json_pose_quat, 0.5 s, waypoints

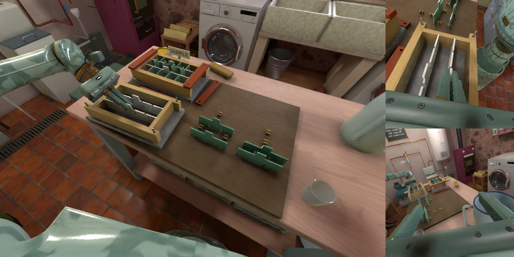R 421 -485 275, 58 80 -13, 81 -59 0, 110. L 465 312 90, -15 -76 -64, -98 20 -1, 2. Base. Camera 154 16 461, 58 13 -81, 22 -97 0
{"right": {"position": [0.421, -0.485, 0.275], "rotation": [0.301, -0.671, -0.341, -0.586], "gripper": 0.110}, "left": {"position": [0.465, 0.312, 0.090], "rotation": [0.327, 0.570, -0.702, 0.274], "gripper": 0.002}, "base": [0.000, 0.000, 0.000]}

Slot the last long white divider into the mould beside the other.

{"right": {"position": [0.422, -0.484, 0.275], "rotation": [0.301, -0.671, -0.340, -0.586]}, "left": {"position": [0.464, 0.312, 0.088], "rotation": [0.328, 0.570, -0.702, 0.273], "gripper": 0.017}, "base": [0.000, 0.000, -0.001]}
